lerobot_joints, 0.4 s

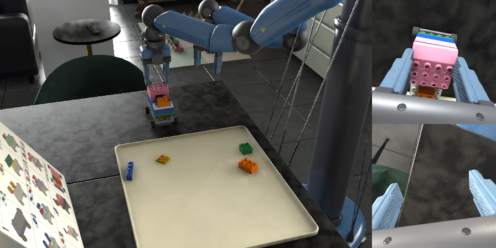R joints 29 -19 130 0 -111 -59, 283 -328 839, 1 -1 -100, -50 87 -1, 94. L joints -43 41 58 0 -99 133, 510 -185 879, 1 -1 -100, -100 -1 -1, 56. Torso joints 673. Base. Camera 747 1131 1542, -21 -82 -53, -97 26 -1
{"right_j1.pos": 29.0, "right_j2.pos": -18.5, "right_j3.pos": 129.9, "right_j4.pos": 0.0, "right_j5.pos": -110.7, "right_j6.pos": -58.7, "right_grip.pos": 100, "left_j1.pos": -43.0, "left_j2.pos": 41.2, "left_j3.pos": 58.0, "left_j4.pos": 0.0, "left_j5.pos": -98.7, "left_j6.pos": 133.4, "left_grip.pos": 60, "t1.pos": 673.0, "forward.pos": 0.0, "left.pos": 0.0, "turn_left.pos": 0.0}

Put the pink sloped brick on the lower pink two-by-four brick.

{"right_j1.pos": 29.1, "right_j2.pos": -18.5, "right_j3.pos": 129.8, "right_j4.pos": 0.0, "right_j5.pos": -110.6, "right_j6.pos": -58.7, "right_grip.pos": 100, "left_j1.pos": -42.8, "left_j2.pos": 41.5, "left_j3.pos": 57.3, "left_j4.pos": 0.4, "left_j5.pos": -98.7, "left_j6.pos": 133.3, "left_grip.pos": 70, "t1.pos": 673.1, "forward.pos": 0.1, "left.pos": 0.0, "turn_left.pos": 0.0}
